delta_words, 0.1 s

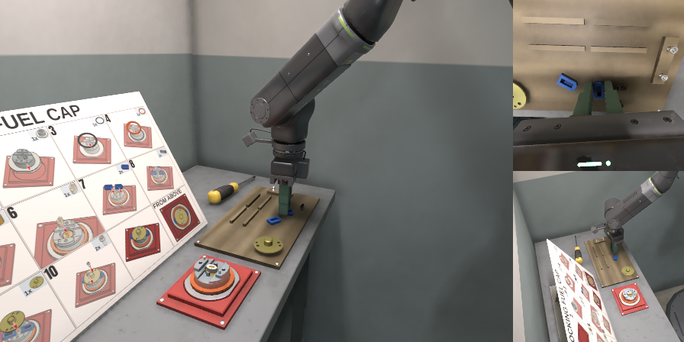R 70 327 645, 0 100 0, 29 0 96, 17. Base. Camera 344, 1 35 94, 100 -2 0

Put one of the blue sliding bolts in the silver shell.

R up 7 close 3 B500500500
